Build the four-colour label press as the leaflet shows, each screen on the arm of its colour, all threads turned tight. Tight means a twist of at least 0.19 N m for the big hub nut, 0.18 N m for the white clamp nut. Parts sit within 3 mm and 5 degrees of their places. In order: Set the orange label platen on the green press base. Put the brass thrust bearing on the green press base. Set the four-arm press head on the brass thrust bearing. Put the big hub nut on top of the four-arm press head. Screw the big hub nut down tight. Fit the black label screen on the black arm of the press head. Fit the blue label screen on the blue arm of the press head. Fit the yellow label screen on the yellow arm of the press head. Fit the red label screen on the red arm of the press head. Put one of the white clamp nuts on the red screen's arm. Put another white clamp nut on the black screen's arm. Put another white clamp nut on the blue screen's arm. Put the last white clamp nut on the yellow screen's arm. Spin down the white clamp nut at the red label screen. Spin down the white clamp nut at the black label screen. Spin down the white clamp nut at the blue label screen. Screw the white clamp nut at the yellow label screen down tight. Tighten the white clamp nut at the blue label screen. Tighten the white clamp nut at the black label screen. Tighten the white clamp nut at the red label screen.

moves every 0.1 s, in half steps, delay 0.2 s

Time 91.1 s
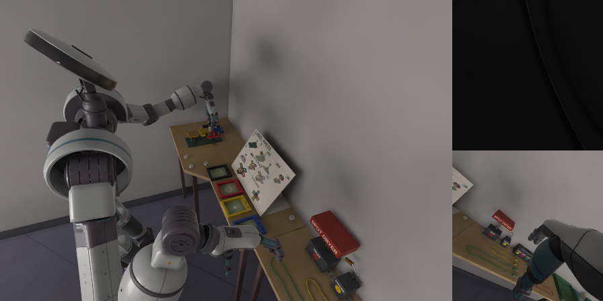C538 R524655329535593486592469525119t521486652i530630654m506630655e426704294 L480716609500600500448500585030t524468653i534415655m508422653e378686578

Li500499500m500499500
Lt500502500i500497500m500498500
Lt499506500i500494500m501491500
Lt498507500m502488500
Lt498504500i499497500m502489500
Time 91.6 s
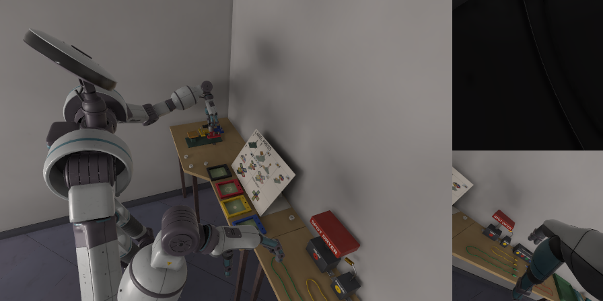C538 R524655329535593486592469525119t521486652i530630654m506630655e426704294 L480716609500600500448500586038t524472653i534411655m507416654e378686578

Lm501496500
Lm500501500
hold
hold
Lt499499500
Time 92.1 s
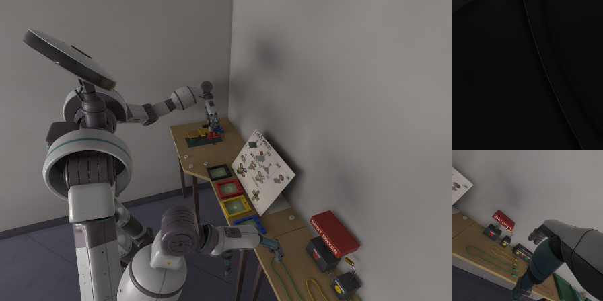C538 R524655329535593486592469525119t521486652i530630654m506630655e426704294 L479716609500600500448500586047t522475653i533409655m509409654e378686578

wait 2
L500490500t500498500i500502499m500502500
L500478500t500496499i500504499m500501500
L501460501t500499500i500502500m500500501e495476514
L501452499t500499500m500500501e491464522
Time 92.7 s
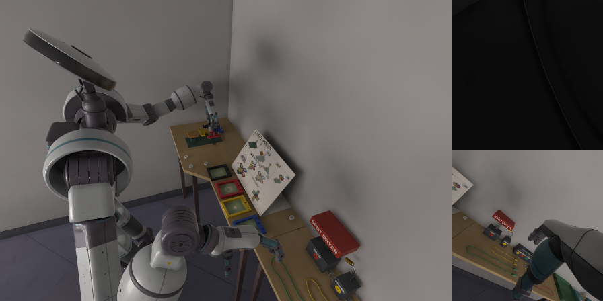C538 R524655329535593486592469525119t521486652i530630654m506630655e426704294 L479714609500600500448500586043t521473653i533411654m509410654e378685578

L500464500t500494500i500502500m500503500e493472517
Lt500500501i500501500m500501500e496490507
L500502500t500502500i500499500
hold
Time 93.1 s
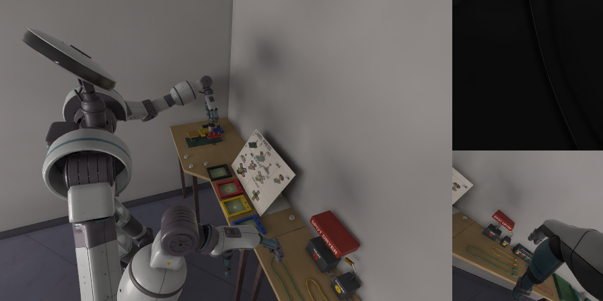C538 R523655329535593486592469525119t521486652i530630654m506630655e426704294 L479707609500600500448499586038t522470653i533413654m509411654e377680581

hold
hold
hold
hold
L488502487501484496500t500499500i500502500m500502500
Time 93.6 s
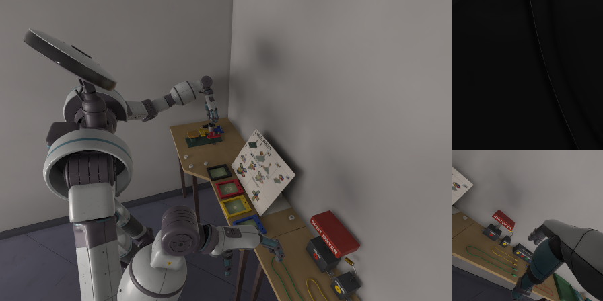C538 R524655329535593486592469525119t521486652i530630654m506630655e426704294 L479707609500600500448500586042t521473653i533411655m509410655e377680581

L479502473504470493500t500496500i500505500m500505500
L472500462505462488500m500505500
L476496457505462486500t500496500i500505500m500505500
L483500456505462486500t500497500m500504500
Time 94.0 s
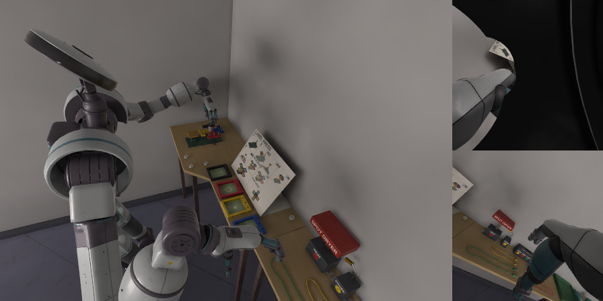C538 R524655329535593486592469525119t521486652i530630654m506630655e426704294 L477707604504600503435500576035t521470653i533415655m509415655e365684580

L488502457503462487500t500497500
L492502455502462486500t500499500i500501500
L492502455502462486500t500494499i500504499m500504499
L493502456502464486500t500499500i500501500m500499500e445544456
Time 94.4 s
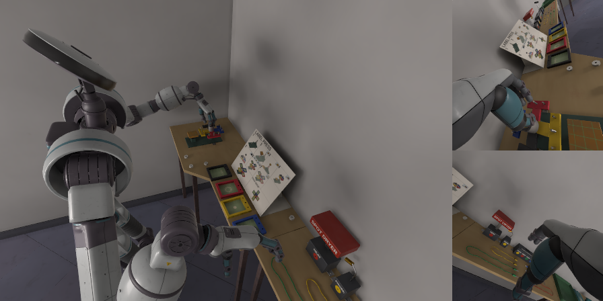C538 R524655329535593486592469525119t521486652i530630654m506630655e426704294 L474707595511599508417505555029t522467653i533418655m509418655e348690575

L495502455501464484500t500498500i500501500m500501500
L496504453501462484500t500501501i500498501m500498501
L499506453499462486500i500499500m500499500
L500504455499464486500i500499500
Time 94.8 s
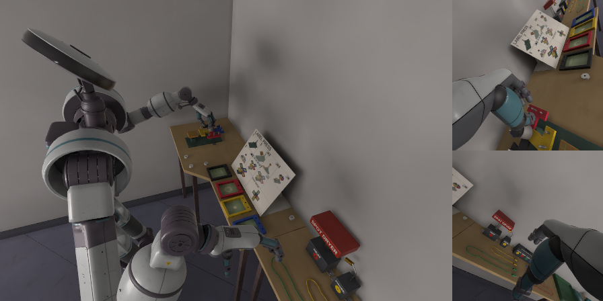C538 R524655329535593486592469525119t521486652i530630654m506630655e426704294 L473708585519597514405515528026t522465653i533419655m509419655e338699566

L500504455499464486500
L500504452496462486500
L502504453495462488500e505570422
L503504454494462489500
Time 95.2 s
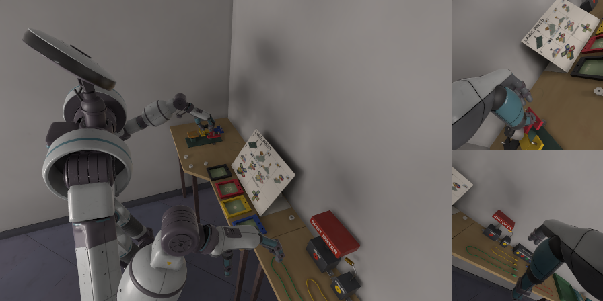C538 R524655329535593486592469525119t521486652i530630654m506630655e426704294 L474708577524595517403524505027t522466653i533418655m509418654e335710553

L504506453494462489500
L506504452494462489500
L506506452492462491500
L507506453491462492500
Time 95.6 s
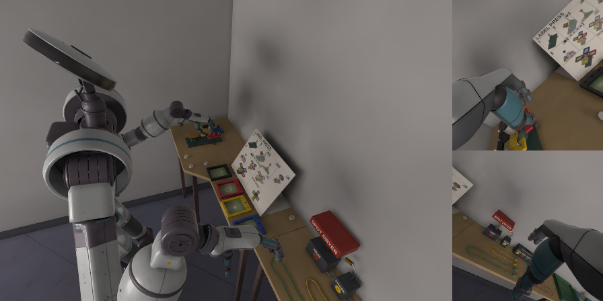C538 R524655329535593486592469525119t521486652i530630654m506630655e426704294 L475709568527594519408531477027t522466653i533418655m509418654e339724536

L507506453491464492500
L509508454490464494500
L510508453488462495500
L511508454490462496500
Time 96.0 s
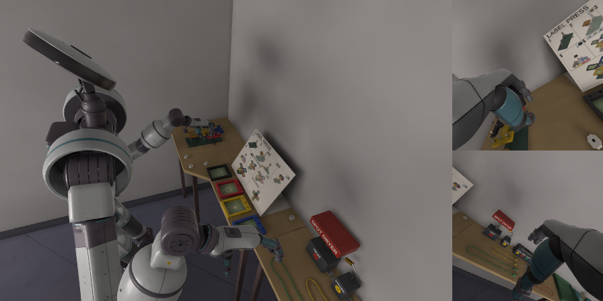C538 R524655329535593486592469525119t521486652i530630654m506630655e426704294 L476710557528594519422534448027t522466653i533418655m509418654e348734517

L511508454489462498500e550522429
L513510455487464497500e537510471
L513510455487464497500e528502501
L512514457487462499500e531498514
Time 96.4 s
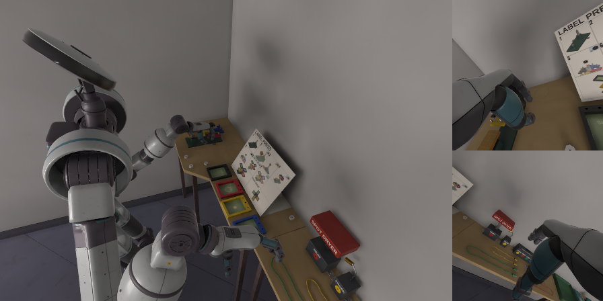C538 R524655329535593486592469525119t521486652i530630654m506630655e426704294 L479711549527595518437532429027t522466653i533418655m509418654e358739503

L515508459487462499500e545500500
L516514458486462498500e549500496
L517518456486464498500e550498507
L517514459487464499500e554496508
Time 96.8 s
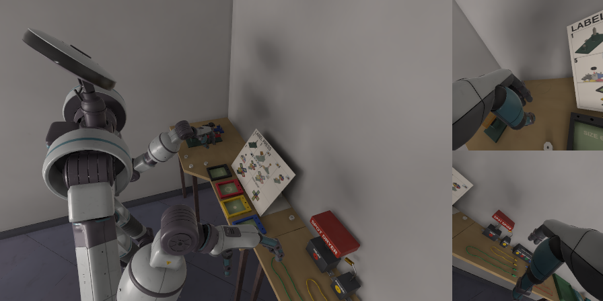C538 R524655329535593486592469525119t521486652i530630654m506630655e426704294 L481714540524596516460525412027t522466653i533418655m509418654e365739503

L518516465486462501500e561500477
L519518466486462501500
L521520465486464501500
L522526466487464499500
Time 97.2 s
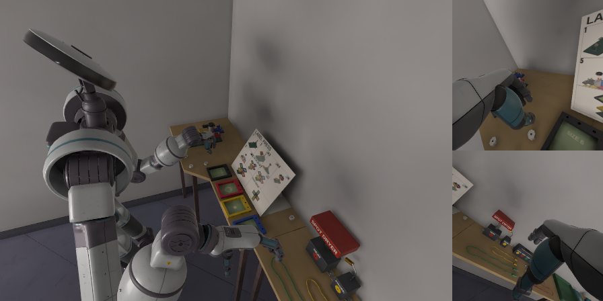C538 R523655329535593486592469525119t521486652i530630654m506630655e426704294 L485718533522597512486516402027t522466653i533418655m509418654e377739499

L524528473487462499500
L524532482487462499500
L528534490490462499500e551492452
L525538499490462499500e547490453
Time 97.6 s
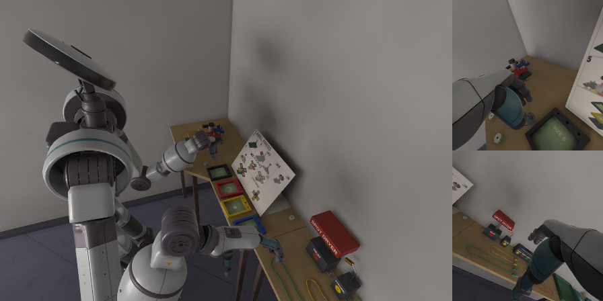C538 R524655329535593486592469525119t521486652i530630654m506630655e426704294 L490723527520598509512506401027t522466653i533418655m509418654e388739485

L523532504491464498500e545490452
L514520502494478498500e529492464
L506510500
L501500501500498500500
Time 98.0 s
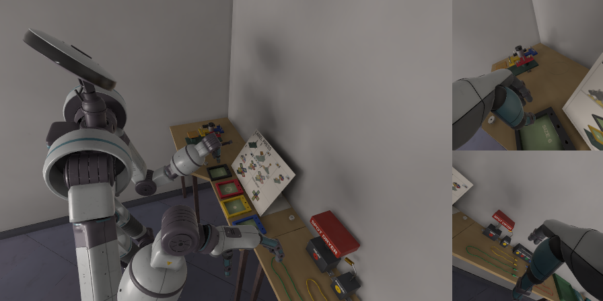C538 R524655329535593486592469525119t521486652i530630654m506630655e426704294 L494730527520598507535499406027t522466653i533418655m509418654e397738476

L499500501
hold
hold
L501514501498502511500e514494478
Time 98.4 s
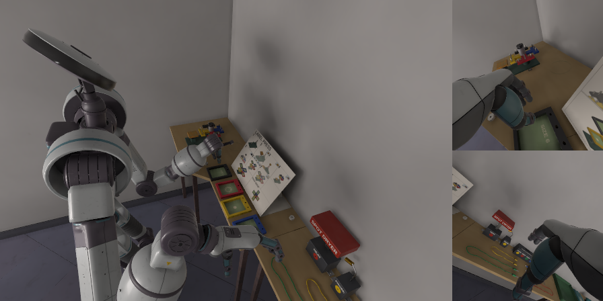C538 R523655329535593486592469525119t521486652i530630654m506630655e426704294 L494730527520598507536499407027t522466653i533418655m509418654e397737476

L503530503493504523500e530488457
L504542501492504527500e533486457
L501546501493502526500e524490473
L500544503497502516500e507498495
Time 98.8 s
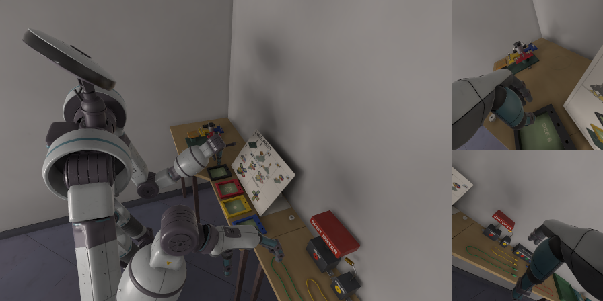C538 R523655329535593486592469525119t521486652i530630654m506630655e426704294 L494735528507600502534500406027t522466653i533418655m509418654e402735470

L500540503499502507500e491506513
L499534501e483508519
L499524499e487506518
L501512499e491502510
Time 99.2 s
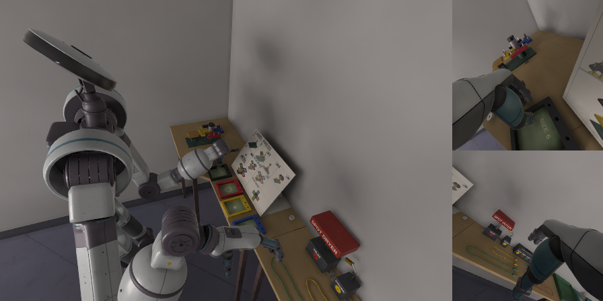C538 R523655329535593486592469525119t521486652i530630654m506630655e426704294 L494744528499600501533501406027t522466653i533418655m509418654e402736471

Le496502504
L500502500
hold
L499502501
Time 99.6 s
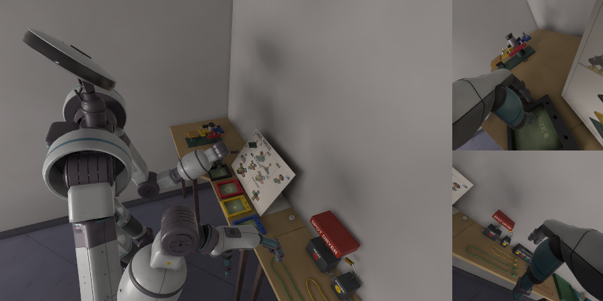C538 R524655329535593486592469525119t521486652i530630654m506630655e426704294 L494745528500600501533501406027t522466653i533418655m509418654e401736473

hold
Lt499500500
hold
Lt499497500i500502500m500502500
Lt499494500i500505500m500505500
Li500505500
Lt500494500i500505500m500505500
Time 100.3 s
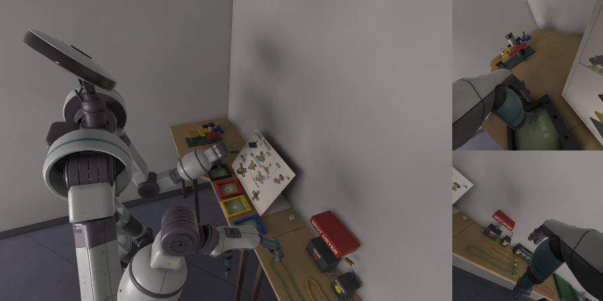C538 R524655329535593486592469525119t521486652i530630654m506630655e426704294 L494745528500600501533500406023t521464654i534421655m509420654e401736472

Lt500494500i500505500m500505500
Lt500494500i500505500m500505500
Lt500493499i500506500m500505500
Lt500493499i500500499m500500499
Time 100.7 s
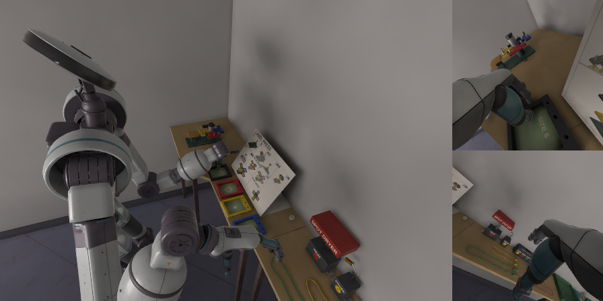C538 R524655329535593486592469525119t521486652i530630654m506630655e426704294 L494745528500600501533501406010t521457654i534427655m509427655e400736472

Lt501493498i499504499m500503499
Lt502482494i498509497m499508496
Lt503473489i497516495m499514494
Lt504470488i497517494m499515493
L500500500t504470488m499515493
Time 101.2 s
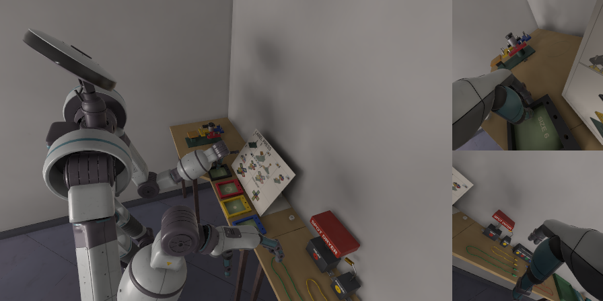C538 R524655329535593486592469525119t521486652i530630654m506630655e426704294 L494745528500600501533501406006t521454653i533428655m509428654e400736472

L500496500
L500490500e508496491
L500482500e510494485
L500480500e512494484
L501478499e513494485
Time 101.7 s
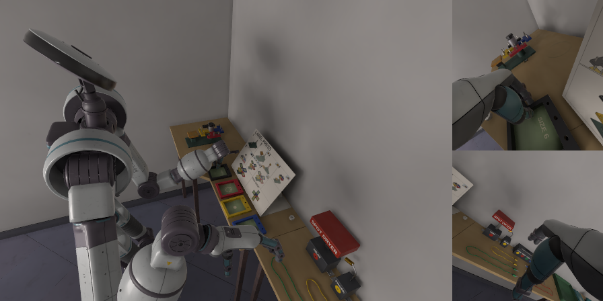C538 R524655329535593486592469525119t521486652i530630654m506630655e426704294 L494743528500600501533501406006t521455653i533429655m510428654e401736471

L500476500e515494484
L500474500e515494484
L500478500e513494485
L500486500
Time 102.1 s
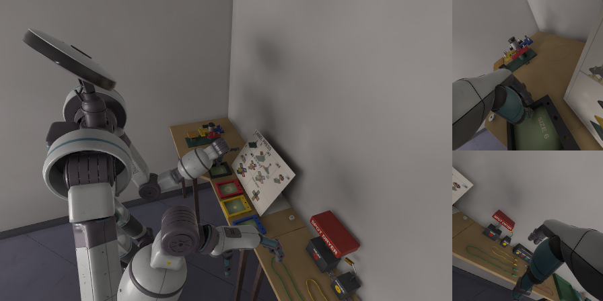C538 R524655329535593486592469525119t521486652i530630654m506630655e426704294 L494739528500600501533501406006t521455653i533429655m510428654e404735468

hold
L500500500
hold
hold
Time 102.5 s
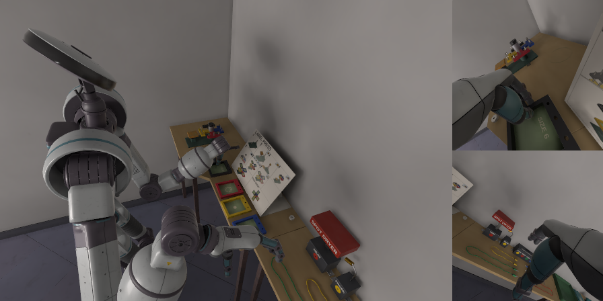C538 R524655329535593486592469525119t521486652i530630654m506630655e426704294 L494737528500600501533501406006t521455653i533429655m510428654e405734467

hold
L499472501500508497500
L498442506502516494500
L497416519506524490500e493506547
L493410532511530488500e487508577
L492406549513532488500e481508603
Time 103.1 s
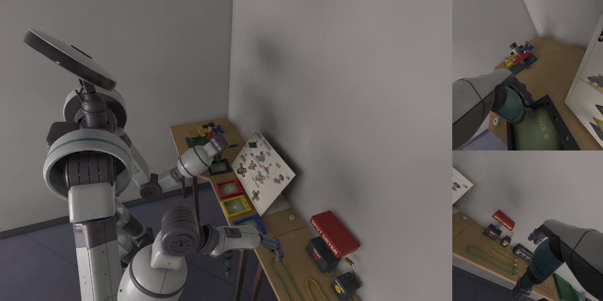C538 R524655329535593486592469525119t521486652i530630654m506630655e426704294 L494729529503600502526502403006t521455653i533429655m510428654e405735471

L492412560513532488500e479504602
L491422573515532486500e476500591
L489432581516532488500e471500581
L488440589516532491500e465500581
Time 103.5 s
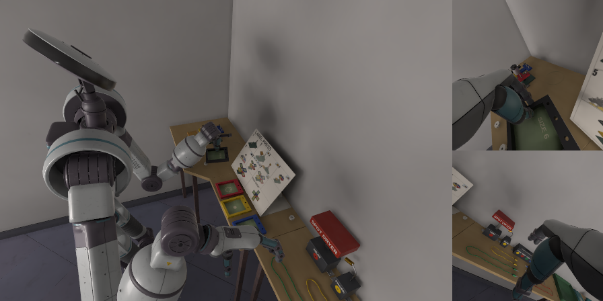C538 R524655329535593486592469525119t521486652i530630654m506630655e426704294 L493711539512599511504511401006t521455653i533429655m510428654e400735491

L487446596515532492500e461496583
L487456601515532495500e454492585
L486466606514532496500e450490587
L486474608511532499500
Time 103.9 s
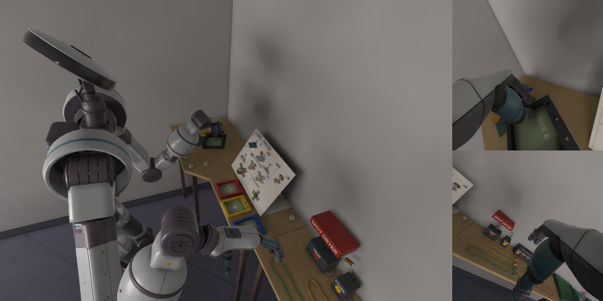C538 R524655329535593486592469525119t521486652i530630654m506630655e426704294 L490698558522596519482523404006t521455653i533429655m510428654e393734508

L488478610510532501500
L489482611510532504500
L490490614507532507500
L488496615503532511500e459462592
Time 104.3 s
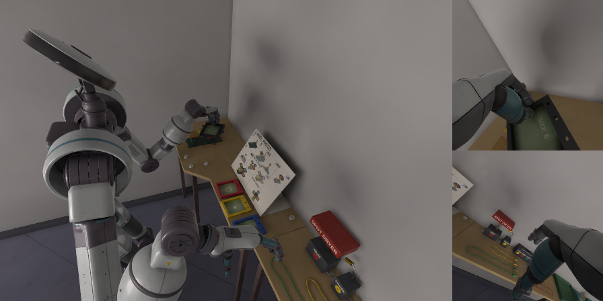C538 R524655329535593486592469525119t521486652i530630654m506630655e426704294 L488693579525594521461530413006t521455653i533429655m510428654e383730525

L490500617499532513500e463454593
L490508617498532514500
L491512615495532514500
L489522611493532517500
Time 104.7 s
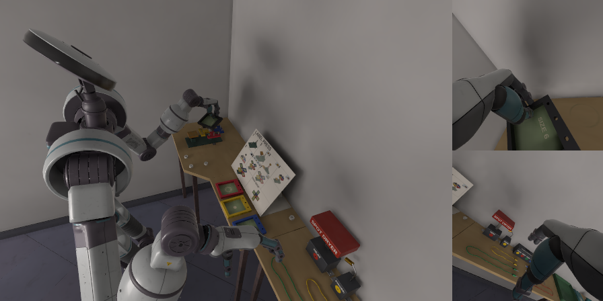C538 R524655329535593486592469525119t521486652i530630654m506630655e426704294 L485692602521596518439528426006t521455653i533429655m510428654e376721544

L491528610490532518500
L492538605490532518500
L493548601488532516500
L492564590487532515500
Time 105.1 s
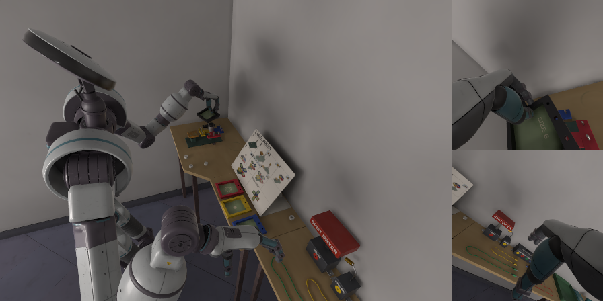C538 R524655329535593486592469525119t521486652i530630654m506630655e426704294 L483697627511599508419514443006t521455653i533429655m510428654e373709559

L494574575488530513500
L496576550491526510500
L499564526493520507500
L498538509496512504500
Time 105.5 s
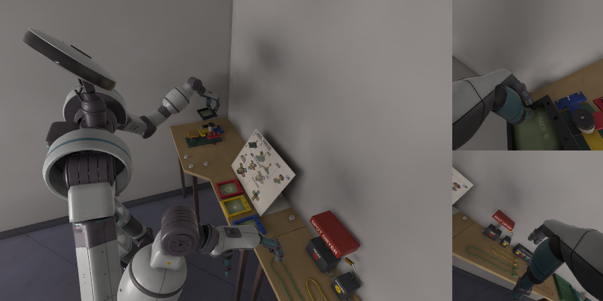C538 R524655329535593486592469525119t521486652i530630654m506630655e426704294 L481709641502600500409502459006t521455653i533429655m510428654e375700568

L499516501
hold
hold
hold
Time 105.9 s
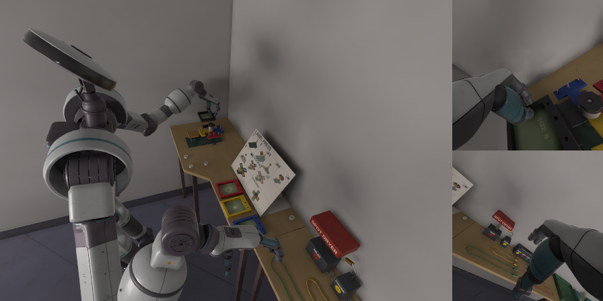C538 R524655329535593486592469525119t521486652i530630654m506630655e426704294 L481716643500600497406499466006t521455653i533429655m510428654e376699568

L500506500
L501512499501500501500e502510491
L500514497
L500512497
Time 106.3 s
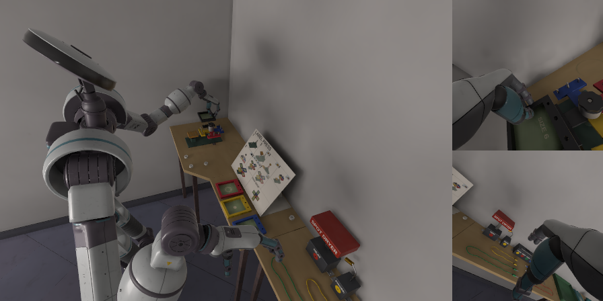C538 R524655329535593486592469525119t521486652i530630654m506630655e426704294 L481718643500600498406499466006t521455653i533429655m510428654e376700568

L500510500
L500512500
hold
L501502499
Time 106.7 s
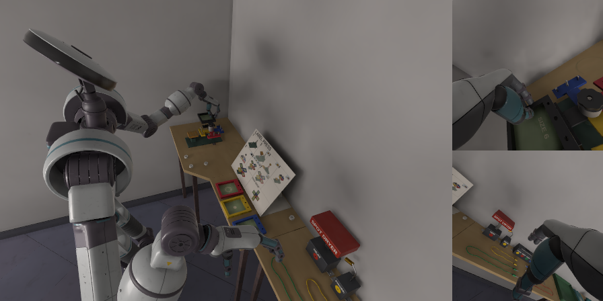C538 R524655329535593486592469525119t521486652i530630654m506630655e426704294 L481720643500600498406499466006t521455653i533429655m510428654e376701567

hold
hold
hold
L500506500
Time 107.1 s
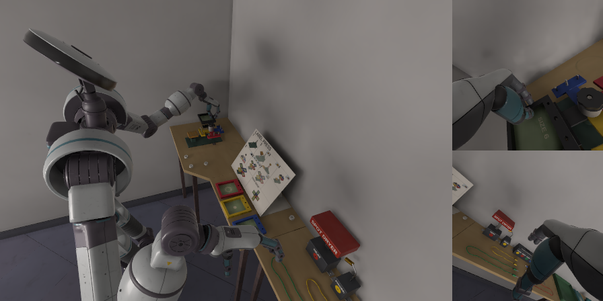C538 R524655329535593486592469525119t521486652i530630654m506630655e426704294 L481720643500600498406499466006t521455653i533429655m510428654e376701567

L500514500501500499500
L500520500
L500518500
L500514500
L500512500
